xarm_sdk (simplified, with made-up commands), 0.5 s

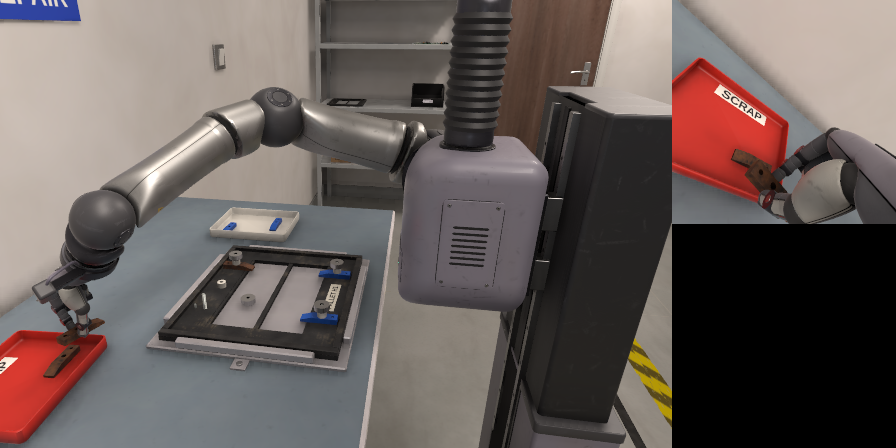R 566 130 75, -1 -1 -100, 95 -32 -1, 5, tips 13 27 104, 13 51 105, 5 37 53, -8 36 47. Base. Camera 124 589 458, 15 -91 -40, -99 -16 0
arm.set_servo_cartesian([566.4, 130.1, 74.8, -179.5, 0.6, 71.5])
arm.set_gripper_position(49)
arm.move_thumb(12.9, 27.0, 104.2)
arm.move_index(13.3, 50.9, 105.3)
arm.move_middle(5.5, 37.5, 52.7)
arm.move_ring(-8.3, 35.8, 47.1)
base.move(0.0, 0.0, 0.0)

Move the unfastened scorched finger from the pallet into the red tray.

arm.set_servo_cartesian([611.3, 195.9, 46.4, -179.6, -0.1, 101.1])
arm.set_gripper_position(0)
arm.move_thumb(13.6, 36.1, 101.8)
arm.move_index(14.8, 42.0, 102.7)
arm.move_middle(5.5, 37.5, 52.6)
arm.move_ring(-8.2, 35.1, 47.9)
